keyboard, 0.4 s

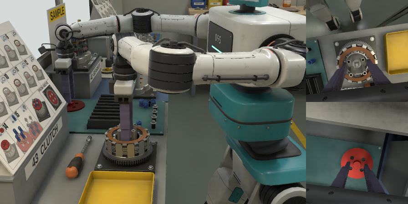R -328 511 1325, 0 100 0, 5 0 100, 44. L -75 470 942, 0 100 0, -5 0 -100, 65. Base. Camera 549, 0 37 93, 100 0 0

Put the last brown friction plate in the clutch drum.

R> f15 x25 L> r19 x9
